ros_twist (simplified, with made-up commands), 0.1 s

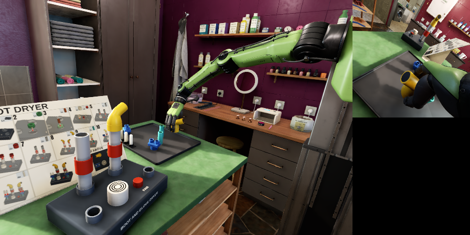R 146 -685 69, 0 0 -100, 97 23 0, 36, tips 15 21 124, 22 72 126, 4 71 126, -12 64 122. Base. Camera 867 -32 431, -71 -64 -30, -68 73 7

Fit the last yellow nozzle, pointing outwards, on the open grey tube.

twist: {linear: {x: 0.191, y: -0.056, z: 0.100}, angular: {x: -0.02, y: 0.00, z: -0.10}}
gripper: {position: 0.021}
thumb: {thumb_x: 0.000, thumb_y: 0.000, thumb_z: 0.000}
index: {index_x: 0.000, index_y: 0.000, index_z: 0.000}
middle: {middle_x: 0.000, middle_y: 0.000, middle_z: 0.000}
ring: {ring_x: 0.000, ring_y: 0.000, ring_z: 0.000}
cmd_vel: {linear: {x: 0.000, y: 0.000}, angular: {z: 0.00}}
